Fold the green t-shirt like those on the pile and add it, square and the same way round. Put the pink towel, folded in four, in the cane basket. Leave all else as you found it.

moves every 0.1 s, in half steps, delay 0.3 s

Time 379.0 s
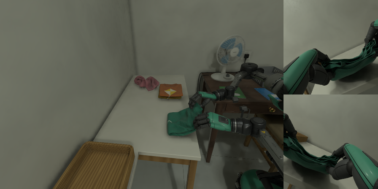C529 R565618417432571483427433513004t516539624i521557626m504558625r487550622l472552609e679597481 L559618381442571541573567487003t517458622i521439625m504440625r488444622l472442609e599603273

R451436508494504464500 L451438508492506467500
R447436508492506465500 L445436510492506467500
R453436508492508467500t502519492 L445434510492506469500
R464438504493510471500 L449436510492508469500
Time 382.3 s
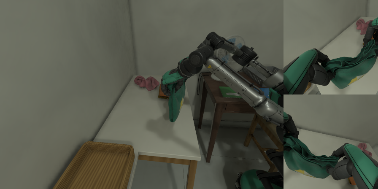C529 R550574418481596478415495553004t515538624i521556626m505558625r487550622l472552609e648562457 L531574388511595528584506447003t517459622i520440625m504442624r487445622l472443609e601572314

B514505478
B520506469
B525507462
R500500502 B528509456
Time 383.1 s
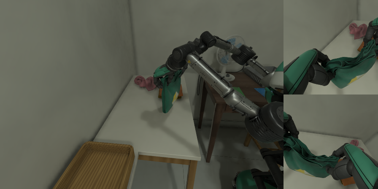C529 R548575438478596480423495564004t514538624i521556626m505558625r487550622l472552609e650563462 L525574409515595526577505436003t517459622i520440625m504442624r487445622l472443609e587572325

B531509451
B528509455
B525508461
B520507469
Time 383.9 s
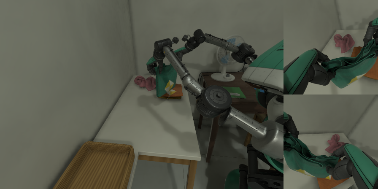C529 R550575474474596486441495581003t514539624i521556626m505558625r487550622l472552609e656562472 L521575452521595521558505419003t517459622i520440625m504442624r487445622l472443609e560572356

hold
hold
hold
hold
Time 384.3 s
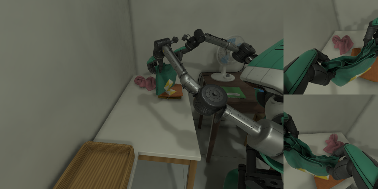C529 R551574476474596487443495582003t514539624i521556626m505558625r487550622l472552609e657562473 L522574455521595521557506418003t517459622i520440625m504442624r487445622l472443609e558572359

hold
hold
hold
hold
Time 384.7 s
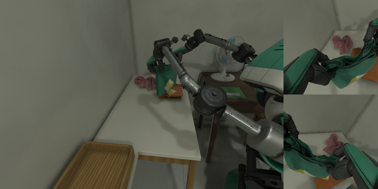C529 R551575476474596487443495582003t514539624i521556626m505558625r487550622l472552609e657563473 L522574455521595521557505418003t517459622i520440625m504442624r487445622l472443609e558572359

hold
R500498498 L500498498
R499498494 L499498494 B501500498
R499498490500498500500 L499498488500498500500 B502500496
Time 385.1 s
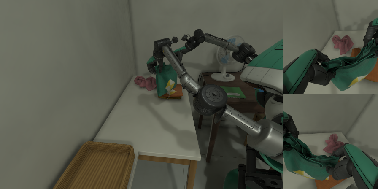C529 R551574476474596487443495582003t514539624i521556626m505558625r487550622l472552609e657562473 L522574455521595521557506418003t517459622i520440625m504442624r487445622l472443609e558572359

R497500488 L498500484 B503500495
R496500484500496500500 L498500480500498500500 B504500494
R493500479 L497498476500496500500 B506501492
R493498475500496500500 L497498472500496500500 B507501489
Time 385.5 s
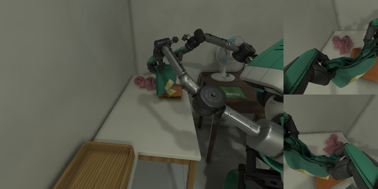C529 R551574476474596487443495582003t514539624i521556626m505558625r487550622l472552609e657562473 L522574455521595521557506418003t517459622i520440625m504442624r487445622l472443609e557572359

R491500473500496500500 L496500468500496500500 B507501488
R493500471500494500500 L494500464500494500500 B508500487
R494498466500494500500 L497498460500494500500 B509500486
R492498463500494500500 L495498454500494500500 B510500484
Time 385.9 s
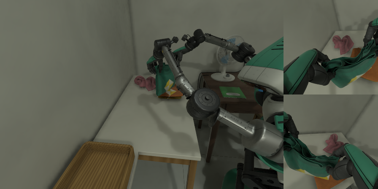C529 R551574475474596487443495582003t514539624i521556626m505558625r487550622l472552609e656562474 L521574454521595521557506418003t517459622i520440625m504442624r487445622l472443609e551574357

R487500461500492500500 L492500453500494500500 B510501482
R487498457500492500500e491490491 L492498449500492498500 B511501481
R487498455500492500500 L494498446498492498500 B512501480
R488498453500492500500 L493498442498492500500 B513500479
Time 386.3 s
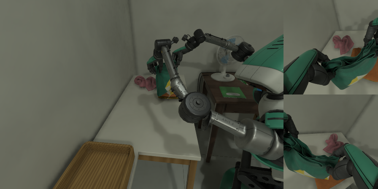C529 R551574475474596487443495582003t514539624i521556626m505558625r487550622l472552609e657562475 L522574454521595522557506418003t517459622i520440625m504442624r487445622l472443609e543577355

R486500451498490500500 L493500442500492500500 B514501478
R486500449498490500500 L493500438500492500500e481508442 B514501477
R484500446500490500500 L491498437500492500500e485502437 B514501476
R485498443500490500500 L490498433500490500500e485506443 B515500476
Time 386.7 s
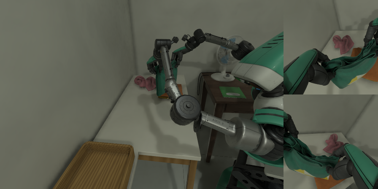C529 R551574475474596487443495582003t514539624i521556626m505558625r487550622l472552609e657560476 L522574454521595521557506418003t517459622i520440625m504442624r487445622l472443609e535578355

R487496443500490500500 L494496432500490500500e487508441 B515501475
R485500443500490500500 L492500432498490500500 B516501475
R483500442500490500500 L490500431498490500500 B516501474
R483498440500490500500e484488486 L492498428500490498500 B516500474
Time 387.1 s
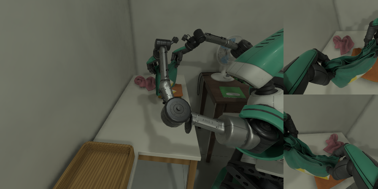C529 R551574475474596487442495582003t514538624i521556626m505558625r487550622l472552609e657559478 L522574454521595522558506418003t517459622i520440625m504442624r487445622l472443609e527580355

R483500444500490500500 L492500430498490498500 B516501473
R485498441500490500500 L492498428498490500500 B516501473
R485498439498490500500 L492496428500490500500 B516501474
R483500440498488500500 L490500431500490500500 B516500474
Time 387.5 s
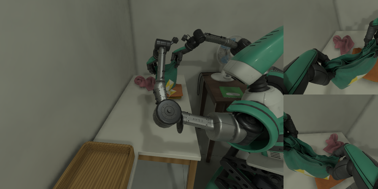C529 R551575476474596487443495582003t514538624i521556626m505558625r487550622l472552609e657557480 L522575454521595522558506418003t517459622i520440625m504442624r487445622l472443609e519582357

R485498443500488500500 L492498430500490500500 B516501474
R485500443500490500500 L492500432498492500500 B516501474
R483498444500490500500e484488484 L490500433498492500500 B515501475
R483498444500490500500 L490498435498490500500e504506445 B515500476
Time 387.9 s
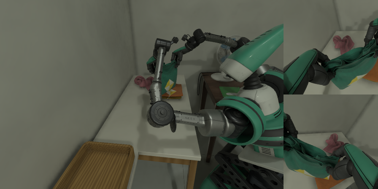C529 R551574475474596487442496582003t514538624i521556626m505558625r487550622l472552609e658556482 L522574454521595522558506418003t517459622i520440625m504442624r487445622l472443609e513585360

R488498447500490500500 L493498436500490500500 B514501476
R488498447500492502500 L495496438500492500500 B514501477
R486500451500492500500 L493500440498492500500 B513501478
R485500453500492500500 L491500443498492500500 B513500479
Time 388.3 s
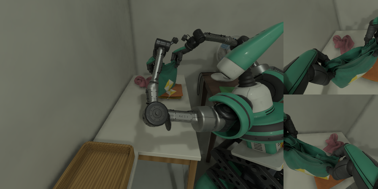C529 R551574476474596487442496582003t514538624i521556626m505558625r487550622l472552609e658554483 L521574455521595522557506418003t517459622i520440625m504442624r487445622l472443609e508587363

R489498457500492500500 L492500449500492500500 B513501480
R491498457500492500500 L494498450500492500500 B512501481
R489498461500492500500 L494498452500494500500 B511501482
R490500463500494500500 L495498456498494500500 B510500483
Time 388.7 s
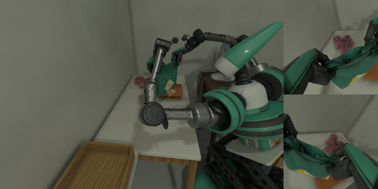C529 R551574476474596487443495582003t514539624i521556626m505558625r487550622l472552609e658552485 L522574455521595521557506418003t517459622i520440625m504442624r487445622l472443609e505589366

R492498465500494500500 L495498460498494500500 B509500485
R493500471498494500500 L496500464 B508500487
R493500473 L496500468500496500500 B507501488
R493498475500496500500 L495498472500496500500 B506501490
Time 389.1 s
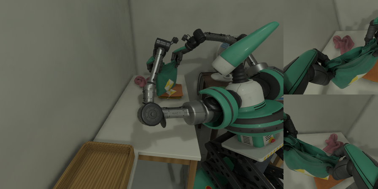C529 R551574476474596487443495582003t514539624i521556626m505558625r487550622l472552609e658552486 L522574455521595521557506418003t517459622i520440625m504442624r487445622l472443609e503590369

R494498481 L495498476500496500500 B505500491
R496498484500496500500e497492492 L498498480 B505500493
R499498488e499494494 L500498486500498500500 B504500494
R499498492 L499498490 B502500496
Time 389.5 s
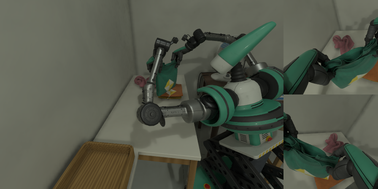C529 R551574476474596487443495582003t514538624i521556626m505558625r487550622l472552609e658551487 L521574455521595521557506418003t517459622i520440625m504442624r487445622l472443609e502592371

R497500494
L502498496
hold
hold
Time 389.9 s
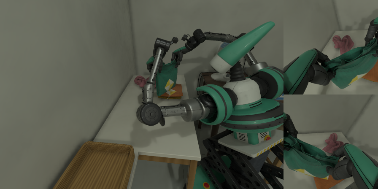C529 R552575477474596487443496582003t514538624i521556626m505558625r487550622l472552609e658550487 L522574455521595521557506418003t517459622i520440625m504442624r487445622l472443609e502592372

hold
hold
hold
hold
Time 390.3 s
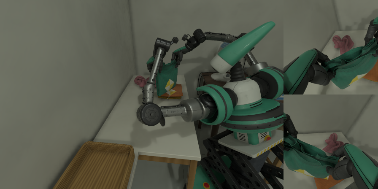C529 R552574476474596487443496582003t514538624i521556626m505558625r487550622l472552609e658550486 L522574455521595521557506418003t517459622i520440625m504442624r487445622l472443609e502592372

hold
R504500496500506500500 L500500504500506500500
R507502493498514500500e494502501 L503502510498512500500
R511504489498522498500e488504501 L504504516496522498500
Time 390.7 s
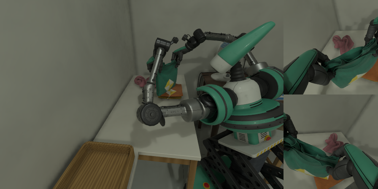C529 R552574476474596487443496582003t514538624i521556626m505558625r487550622l472552609e658550486 L522574455521595521557506418003t517459622i520440625m504442624r487445622l472443609e502592372

R513506488496526498500e484508502 L505506522496528498500
R516506484496530498500e482504498 L505506526496532498500
R516508484496532498500 L505508526496532498500
R516506482498534498500 L507504525496532498500
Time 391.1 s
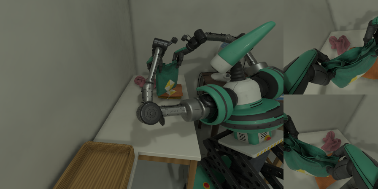C529 R553575475473595488452497588003t514539624i521556626m505558625r487550622l472552609e657550486 L523575457524596517547504412003t517459622i520440625m504442624r487445622l472443609e502592373

R518508484498534498500 L507508525496532498500
R518508482496534498500 L507506527496534500500
R516508484496534498500 L507508527496534498500
R516506484496534498500 L507508527496532498500
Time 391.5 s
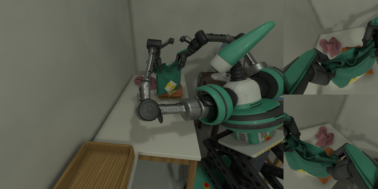C529 R556577472471595492473499596003t513539623i521556626m505558625r487550622l472552609e654550485 L524576462527596508527501404003t518459622i520440625m504442624r488445622l472443609e501592377

R516506484496532498500 L507506525496532498500
R516506484496530498500 L507506523496530500500
R513506486496526498500 L505504522496528500500
R511504491498522498500 L504504516498520500500
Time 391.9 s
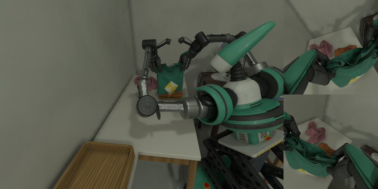C529 R560578469470595497497502600003t513539623i521556626m505558625r487550622l472552609e652547480 L525578468529596499504498400003t518459622i520440625m504442624r488445622l472443609e500591385

R507502493498516498500 L503502512498514498500
R505500495
L500500502500504500500
hold
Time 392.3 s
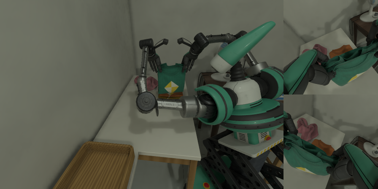C529 R562579466470595500514505599003t513539623i521556626m505558626r487550622l472552609e649545477 L526579471528596492486495401003t518459622i520440625m504442624r488445622l472443609e500591392

hold
hold
hold
hold
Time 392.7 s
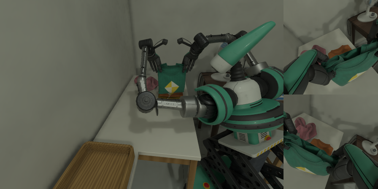C529 R562579466470595500516505599003t513539623i521556626m505558625r487550622l472552609e649545476 L526580472528595491484495401003t518459622i520440625m504442624r488445622l472443609e500591393

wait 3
R500504502498500500500e504498498 L500504502498500500500
R501510506 L502508504496500500500
R503518510496500500500 L503516510494500501500
R504522514492500501500 L504520516494500501500
R504524520490500501500 L504526520492500501500
R505524524492500501500 L505526524492500503500e502494514
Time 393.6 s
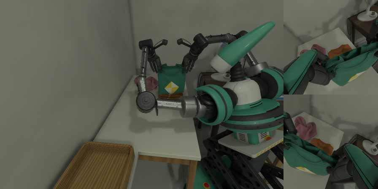C529 R562581467470595499516506599003t513539623i521556626m505558625r487550622l472552609e649545476 L526581472528595489484493402003t518459622i520440625m504442624r488445622l472443609e500591394

R505526526492500503500 L505526526490500503500e502496520
R507526527490500503500 L505524528492500503500
R508526531490500501500 L506526532490500501500
R506522536490500501500 L506524538490500501500
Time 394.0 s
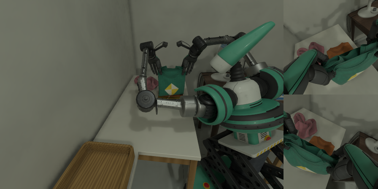C529 R563586471470595493516512598003t513539623i521556626m505558625r487550622l472552609e651548481 L527586477527595484484488402003t518459622i520440625m504442624r488445622l472443609e500591397

R507522540490502501500 L507524540490500501500
R509524541488502501500 L509524541490500503500
R509526543488500501500 L509524541488500503500
R509526541488500503500 L509526541488500503500
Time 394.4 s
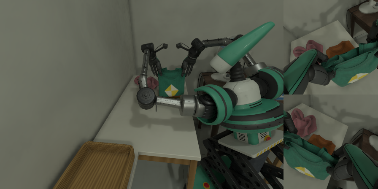C529 R564591477468594487516519597003t513539623i521555626m505558625r487550622l472552609e654552487 L528591483526594477484481403003t518459622i520440625m504442624r488445622l472443609e501591403

R507528541488500503500e523522524 L507528541488500501500
R507530541488500501500 L507530541488500501500
R507532540488500501500 L507532540488500503500
R509536539488500501500 L509536539488500503500
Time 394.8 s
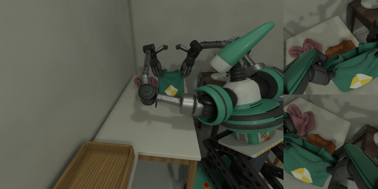C529 R566597485467592479516527595003t513538623i521555626m505558625r487550622l472552609e658557493 L529597491524592469484473405003t518459622i520440625m504442624r488445622l472443609e503591412

R509536539488500503500 L509536539488500503500
R506534538488500503500 L507536540488500503500
R506534536488500503500 L506534536490500501500
R506534532488500501500 L506534532490500501500
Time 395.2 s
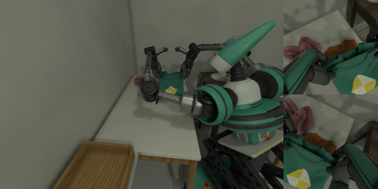C529 R567604493466590471515536592003t513538624i521555626m505558625r487550622l472552609e662563497 L530604499523589461485464408003t518459622i520440625m504442624r488445622l472443609e506591421

R505534530488500501500 L505534530490500501500
R505532528490500501500 L505534528490500503500
R507532527490500503500e513522511 L505532526490500503500
R507532523490500503500e511518509 L507532523490500503500e521498528
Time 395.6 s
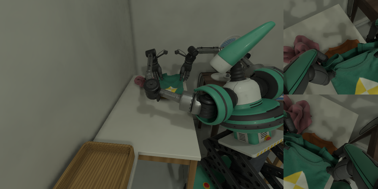C529 R568611500465586464514544589003t513538624i521555626m505558625r487550622l472552609e665569501 L532611506522586454485457411003t518459622i520440625m504442624r488445622l472443609e510592429

R504530520492500501500 L505530522492500501500
R504524516494500501500 L504522518494500501500
R503522512494502501500 L503520510
R501514510 L501514508496500502500
